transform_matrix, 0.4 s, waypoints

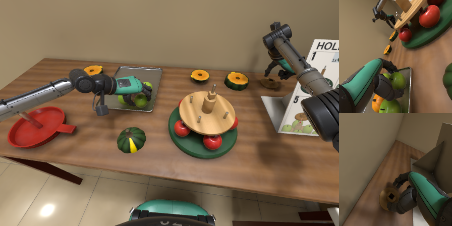R 689 -445 54, 25 -8 -96, -17 -98 4, 50, tips 15 14 125, 23 79 125, 7 79 125, -10 40 66, -21 39 59. L 506 152 37, 29 -10 -95, -44 87 -23, 46, tips 15 -15 124, 24 -76 125, 6 -77 125, -10 -43 56, -22 -41 51. Base. Head 4 44. Camera 134 6 431, 62 5 -78, 7 -100 -1
right matrix: 0.953 -0.171 0.251 0.689 -0.155 -0.985 -0.080 -0.445 0.261 0.038 -0.965 0.054; gripper: 0.050; thumb: 0.015 0.014 0.125; index: 0.023 0.079 0.125; middle: 0.007 0.079 0.125; ring: -0.010 0.040 0.066; little: -0.021 0.039 0.059
left matrix: -0.850 -0.437 0.294 0.506 -0.483 0.870 -0.100 0.152 -0.212 -0.227 -0.951 0.037; gripper: 0.046; thumb: 0.015 -0.015 0.124; index: 0.024 -0.076 0.125; middle: 0.006 -0.077 0.125; ring: -0.010 -0.043 0.056; little: -0.022 -0.041 0.051
base: 0.000 0.000 0.000
head: 0.069 0.774

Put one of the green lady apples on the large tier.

right matrix: 0.953 -0.169 0.250 0.689 -0.152 -0.985 -0.084 -0.445 0.260 0.042 -0.965 0.054; index: 0.023 0.080 0.125; ring: -0.010 0.040 0.065; little: -0.021 0.039 0.060
left matrix: -0.962 -0.118 0.245 0.495 -0.168 0.967 -0.192 0.039 -0.214 -0.226 -0.950 0.131; gripper: 0.032; thumb: 0.016 -0.031 0.122; index: 0.023 -0.069 0.125; middle: 0.006 -0.070 0.124; ring: -0.011 -0.043 0.056
